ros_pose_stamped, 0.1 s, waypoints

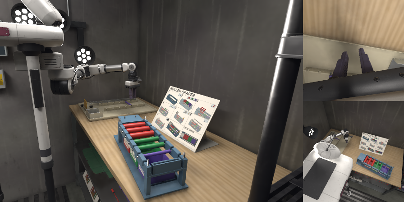R 724 95 158, 0 -1 -100, -93 -37 0, 26. Base. Camera 95 -1160 516, 52 81 -27, 85 -53 4
pose: {position: {x: 0.7238, y: 0.0948, z: 0.1577}, orientation: {x: 0.827, y: -0.562, z: 0.005, w: 0.003}}
gripper: {position: 0.0261}
base: {forward: 0.0000, left: 0.0000, turn_left: 0.000}

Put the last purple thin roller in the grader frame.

pose: {position: {x: 0.7628, y: 0.2123, z: 0.1283}, orientation: {x: 0.771, y: -0.636, z: 0.004, w: 0.004}}
base: {forward: -0.0001, left: -0.0001, turn_left: 0.000}
